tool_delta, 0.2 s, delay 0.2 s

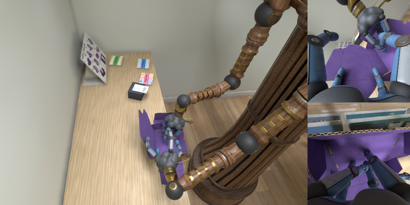R 146 1078 700, -24 93 -28, -59 -37 -72, 0, tips 0 28 160, 31 5 190, -1 37 190, -31 4 189. L 96 938 579, -13 14 98, 95 28 9, 155, tips 0 87 179, 87 0 179, 0 -87 179, -86 -1 179. Base. Camera 1107, 3 73 68, 100 -5 0

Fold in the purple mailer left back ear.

R503496509501501500500t500501499i510496501m500497499r495495502 L500543498500503528501t500500500i500500500m500500500r498503500 B500500500
